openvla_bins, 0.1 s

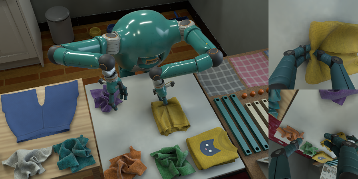R -72 62 1228, 19 75 63, 44 -64 63, 59, tips 0 -39 146, 12 37 146, -12 37 147. L 173 78 1455, 27 68 68, 28 62 -73, 0, tips 0 5 142, 12 -8 144, -12 -7 144. Base. Camera 1993, 2 -61 -79

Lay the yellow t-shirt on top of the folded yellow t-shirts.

128 128 128 128 128 128 120 128 128 128 128 128 128 128 128 128 128 126 124 128 128 128 0 128 128 128 128 128 128 128 128 128 128 128 128
